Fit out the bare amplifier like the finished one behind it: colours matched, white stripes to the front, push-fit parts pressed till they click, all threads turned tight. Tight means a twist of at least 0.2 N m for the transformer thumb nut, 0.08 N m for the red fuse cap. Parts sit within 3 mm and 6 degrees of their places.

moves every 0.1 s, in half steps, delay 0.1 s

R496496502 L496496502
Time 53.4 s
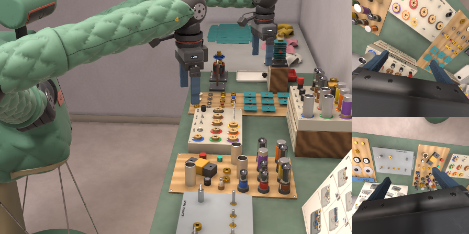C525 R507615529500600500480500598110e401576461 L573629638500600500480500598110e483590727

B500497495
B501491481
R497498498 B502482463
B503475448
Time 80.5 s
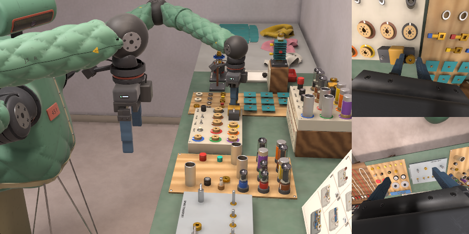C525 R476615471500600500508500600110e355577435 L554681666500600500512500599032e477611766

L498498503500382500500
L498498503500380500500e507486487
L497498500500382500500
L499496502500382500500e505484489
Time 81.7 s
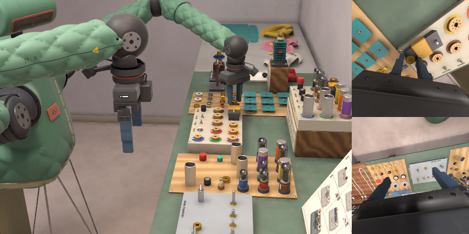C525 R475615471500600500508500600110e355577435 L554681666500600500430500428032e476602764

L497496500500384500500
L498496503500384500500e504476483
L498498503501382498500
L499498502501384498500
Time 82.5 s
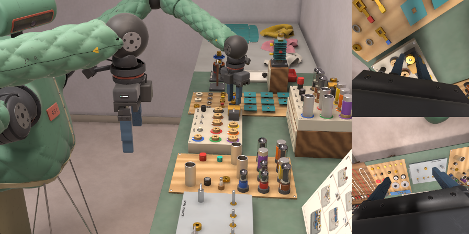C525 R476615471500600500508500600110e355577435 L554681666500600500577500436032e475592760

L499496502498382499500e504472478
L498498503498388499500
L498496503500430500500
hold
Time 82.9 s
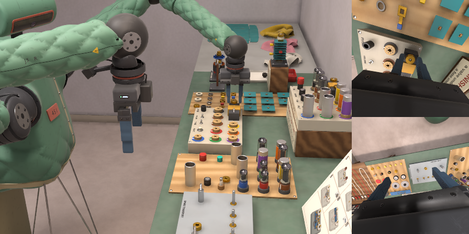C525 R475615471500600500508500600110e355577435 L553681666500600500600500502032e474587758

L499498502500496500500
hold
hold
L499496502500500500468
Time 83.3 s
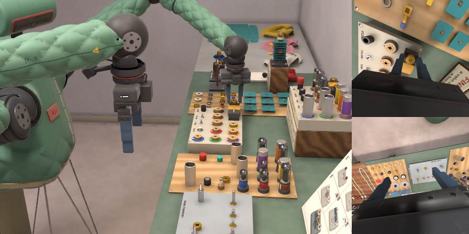C525 R476615471500600500508500600110e355577435 L554681666500600500600500504032e474587758

hold
hold
hold
L499498502500508500500
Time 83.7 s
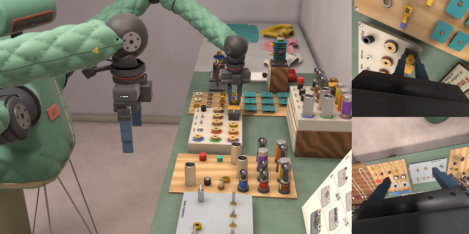C525 R475615471500600500508500600110e355577435 L554681666500600500600500504023e474587758

L499498502500544500500
L499498502500584500500e510522503
L499498502500606500500
L499498502500610500500
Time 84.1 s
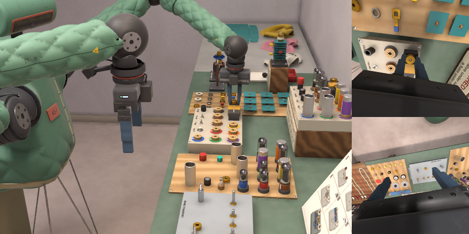C525 R476615471500600500508500600110e355577435 L554681666500600500591500458023e475590759

L499498502500612500500e511530505
L499498502500612500500
L497498500500612500500e512524501
L497498500500612500500
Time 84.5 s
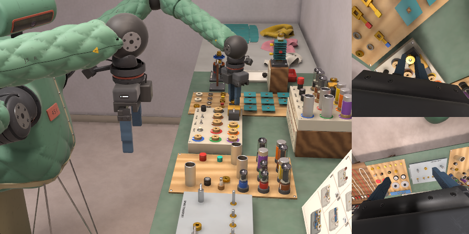C525 R476615471500600500508500600110e355577435 L554681666500600500534500406023e475596762

L497498500500612500500e510522500
L499498502500612500500
L499498502500612500500
L499498502500612500500e511520498
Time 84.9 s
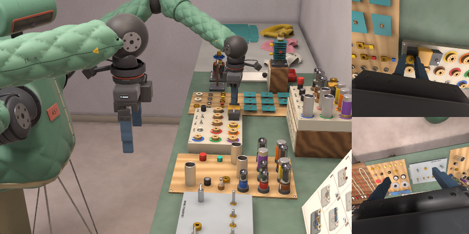C525 R475615471500600500508500600110e355577435 L554681666500600500457500410023e476600763

L499496502500610500500
L499496502500612500500
L499496502500612500500e508520499
L499496502500612500500
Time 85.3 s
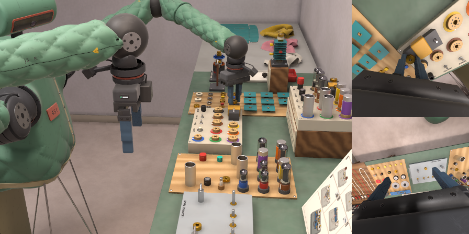C525 R476615471500600500508500600110e355577435 L554681666500600500406500466023e476604764

L499496502500612500500e510516497
L499496502500610500500
L499496502500610500500e510516497
L499496502500610500500
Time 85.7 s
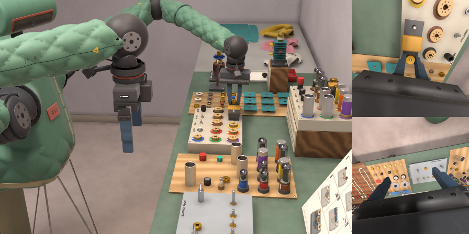C525 R476615471500600500508500600110e355577435 L554681666500600500410500543023e477607765

L499496502500610500500e508514496
L499496502500610500500
L499496502500614500500e508514496
L499496502500612500500
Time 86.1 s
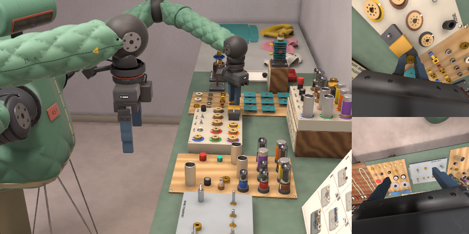C525 R476615471500600500508500600110e355577435 L554681666500600500466500594023e477610766

L499496502500612500500e509512494
L499496502500612500500
L499496502500612500500
L499496502500604500500e509512494
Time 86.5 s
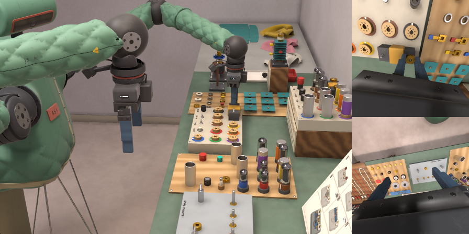C525 R476615471500600500508500600110e355577435 L554681666500600500542500591023e477613767

L499496502500568500500
L499496502500528500500
hold
hold
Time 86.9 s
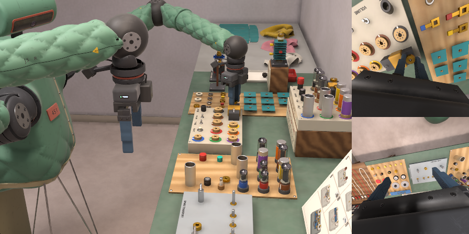C525 R476615471500600500508500600110e355577435 L554681666500600500568500574023e477613767

L499496502500500500510
L499496502500500500509
hold
hold
L497498500500492500500
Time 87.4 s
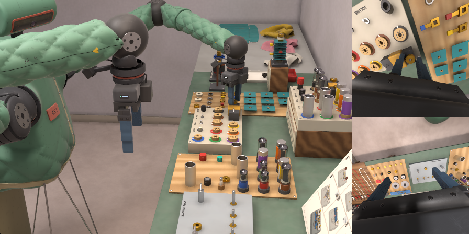C525 R476615471500600500508500600110e355577435 L554681666500600500568500574032e477613767

L497498500500456500500
L498498503500418500500e506494492
L498498503500394500500
L499496502498388499500e504486491
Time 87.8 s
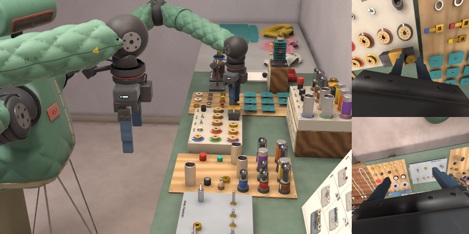C525 R476615471500600500508500600110e355577435 L554681666500600500536500593032e477612766

L497498500498388499500
L499498502500388500500
L499498502500388500500e507490490
L499496502500388500500
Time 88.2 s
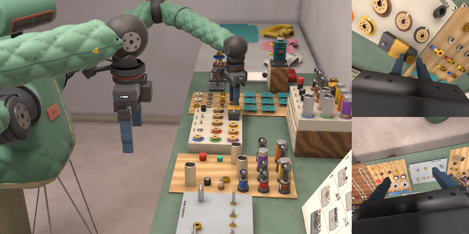C525 R475615471500600500508500600110e355577435 L554681666500600500458500591032e477609766

L498496503500390500500e504486491
L498500503500392500500
L499496502500390500500e505486489
L498498503500390500500
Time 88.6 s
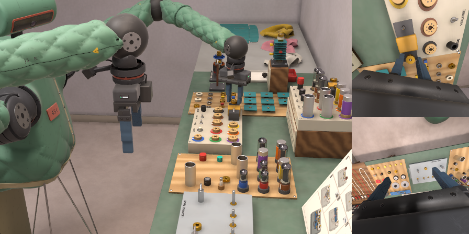C525 R475615471500600500508500600110e355577435 L554681666500600500407500536032e477606765

L498498503498388499500e503482490
L499498502500388497500
L499496502501388498500
L497498500500388500500e507486487
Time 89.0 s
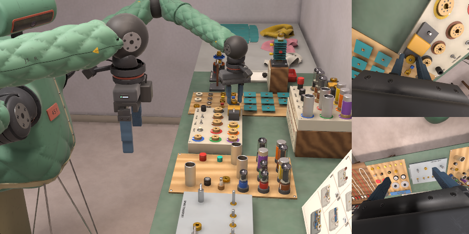C525 R475615471500600500508500600110e355577435 L554681666500600500409500459032e476603764

L498498503500388500500
L499496502500388500500e505482486
L497498500500390500500
L497498500498390499500e505482486
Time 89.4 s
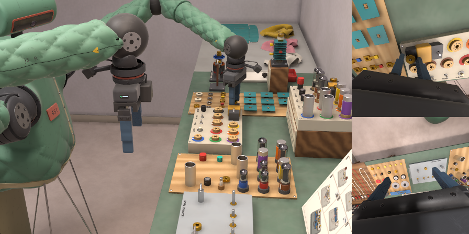C525 R475615471500600500508500600110e355577435 L554681666500600500465500406032e476599763

L498496503498388499500
L498496503500390500500
L498498503500392500500e506480482
L499498502500388500500
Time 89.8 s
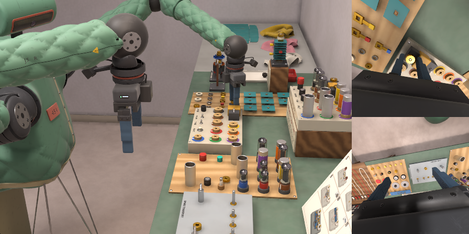C525 R475615471500600500508500600110e355577435 L553681666500600500542500409032e475595761

L499496502500390500500
L499496502500390500500e507478480
L499498502500390500500
L499498502500396500500
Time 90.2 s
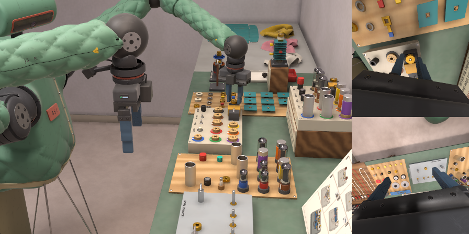C525 R476615471500600500508500600110e355577435 L554681666500600500594500466032e475589759

L498498503500434500500e506486485
hold
hold
hold
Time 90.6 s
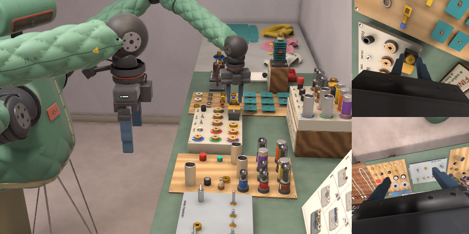C525 R475615471500600500508500600110e355577435 L553681666500600500600500504032e474587758

L499498502500500500468
hold
hold
hold
hold
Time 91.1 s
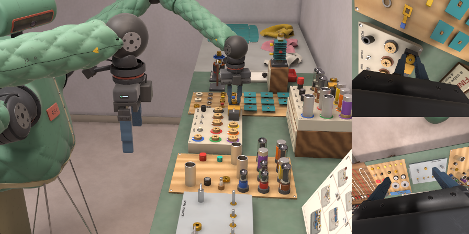C525 R476615471500600500508500600110e355577435 L554681666500600500600500504023e474587758

hold
L499496502500524500500
L499496502500566500500
L499496502498598499500e509524504
L499496502500610500500
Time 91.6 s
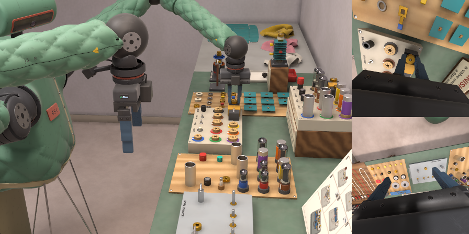C525 R476615471500600500508500600110e355577435 L554681666500600500597500476023e475590759

L499496502500612500500
L497496500500610500500
L497496500500610500500e510526503
L497496500500612500500
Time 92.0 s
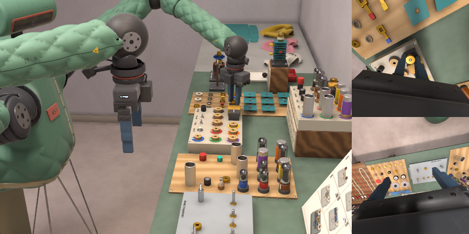C525 R476615471500600500508500600110e355577435 L554681666500600500551500414023e475595761

L497496500500610500500e510522500
L497496500499612502500
L499496502499612502500e510522500
L499496502500612500500
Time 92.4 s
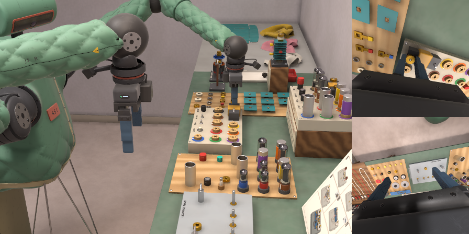C525 R476615471500600500508500600110e355577435 L554681666500600500476500403023e476600763

L499496502500612500500
L499496502500610500500e508518499
L499496502500610500500
L499496502500612500500
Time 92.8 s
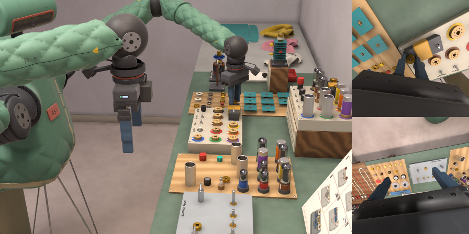C525 R476615471500600500508500600110e355577435 L554681666500600500414500448023e476603764

L499496502499612502500e508518499
L499496502499612502500
L499496502500610500500
L499496502500612500500e508518499
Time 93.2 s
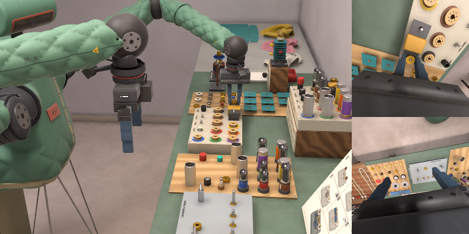C525 R475615471500600500508500600110e355577435 L554681666500600500403500525023e477607765

L499496502500610500500
L499496502500612500500e508512496
L499496502500612500500
L499496502500610500500
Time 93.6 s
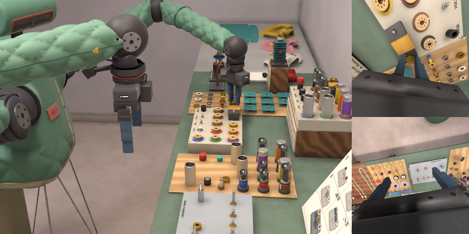C525 R476615471500600500508500600110e355577435 L553681666500600500448500586023e477610766

L499496502500612500500e511518495
L499496502500612500500
L499496502500612500500e509512494
L499496502500612500500
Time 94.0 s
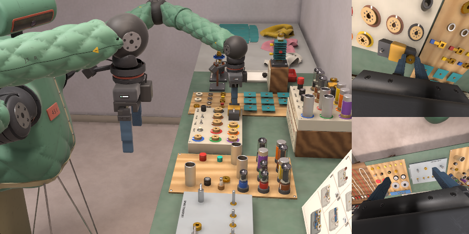C525 R476615471500600500508500600110e355577435 L553681666500600500524500597023e477613767

L499496502500588500500
L499496502500548500500e507502493
hold
hold
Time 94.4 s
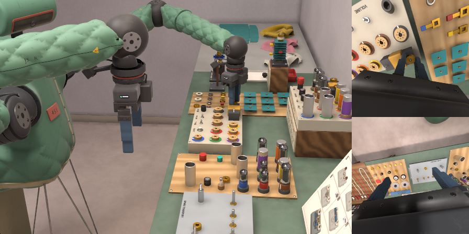C525 R476615471500600500508500600110e355577435 L554681666500600500568500573023e477613767

hold
L499496502500500500510
hold
hold
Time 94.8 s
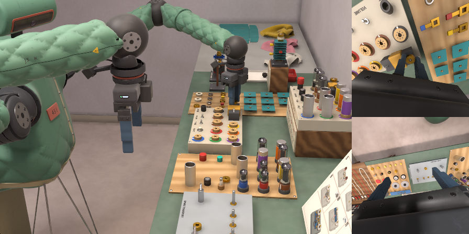C525 R476615471500600500508500600110e355577435 L554681666500600500568500573033e477613767

hold
L497498500500476500500
L499498502500434500500
L499496502500402500500e506494492
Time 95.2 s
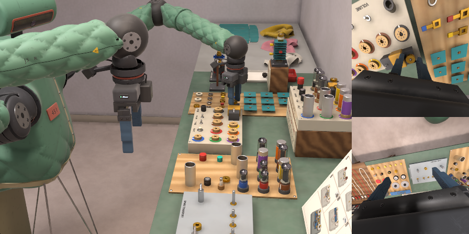C525 R476615471500600500508500600110e355577435 L554681666500600500552500585033e477613766

L498496503500392500500
L496496502500390500500e504486491
L497498500498388499500
L499498502498390499500e504488491
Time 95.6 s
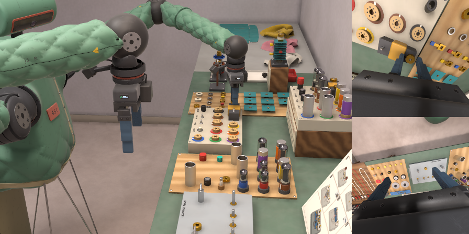C525 R475615471500600500508500600110e355577435 L553681666500600500477500597033e477610766

L498498503500388500500
L499496502500390500500e505486489
L499498502500388500500
L499498502500388500500e505486489
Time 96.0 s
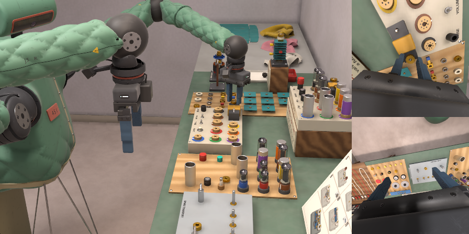C525 R476615471500600500508500600110e355577435 L554681666500600500415500553033e477607765

L498498503500388500500
L498498503500390500500
L499498502500388500500e505486489
L499496502500388500500
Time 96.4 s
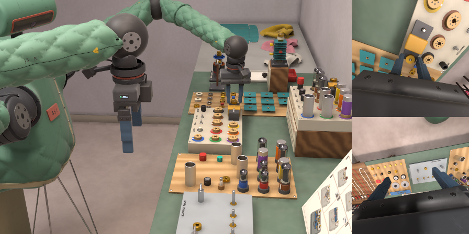C525 R476615471500600500508500600110e355577435 L554681666499600500403499477033e476605764

L499496502501388498500
L496498502501388498500e505486489
L498498503498390499500
L499496502498390499500e505480486
